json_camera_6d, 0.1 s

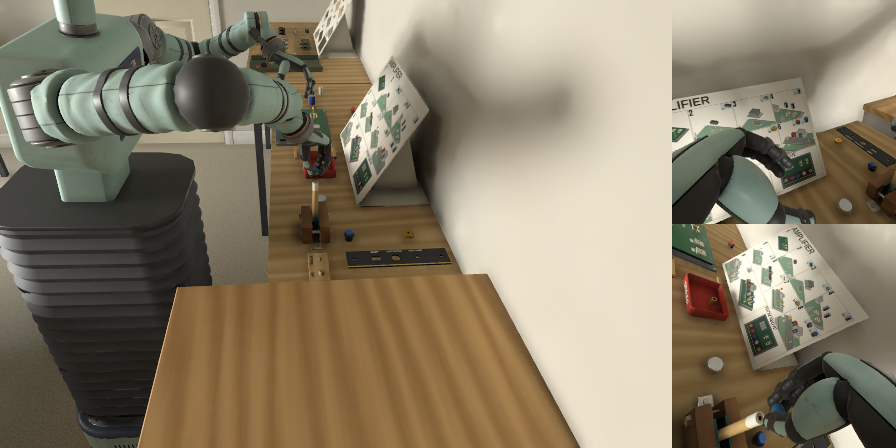R -45 -117 1007, -3 81 59, 77 -35 53, 5, tips 13 30 105, 20 47 105, 6 48 106. L -104 -335 1179, 2 100 -6, -100 2 -8, 44, tips 12 -11 105, 20 -68 106, 5 -68 106. Base. Camera 673, 3 -81 -59
{"right": {"position": [-0.045, -0.117, 1.007], "rotation": [-0.632, -0.472, 0.615, 0.774, -0.352, 0.526], "gripper": 0.005, "thumb": [0.013, 0.030, 0.105], "index": [0.020, 0.047, 0.105], "middle": [0.006, 0.048, 0.106]}, "left": {"position": [-0.104, -0.335, 1.179], "rotation": [0.082, -0.062, -0.995, -0.996, 0.018, -0.083], "gripper": 0.044, "thumb": [0.012, -0.011, 0.105], "index": [0.020, -0.068, 0.106], "middle": [0.005, -0.068, 0.106]}, "base": [0.000, 0.000, 0.000]}

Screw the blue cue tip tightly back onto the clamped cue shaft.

{"right": {"position": [-0.046, -0.109, 1.014], "rotation": [-0.632, -0.472, 0.615, 0.774, -0.351, 0.526], "gripper": 0.000, "thumb": [0.013, 0.041, 0.101], "index": [0.018, 0.041, 0.102], "middle": [0.005, 0.042, 0.103]}, "left": {"position": [-0.104, -0.335, 1.179], "rotation": [0.082, -0.062, -0.995, -0.996, 0.017, -0.083], "gripper": 0.044, "thumb": [0.012, -0.011, 0.105], "index": [0.020, -0.067, 0.106], "middle": [0.005, -0.067, 0.106]}, "base": [0.000, 0.000, 0.000]}
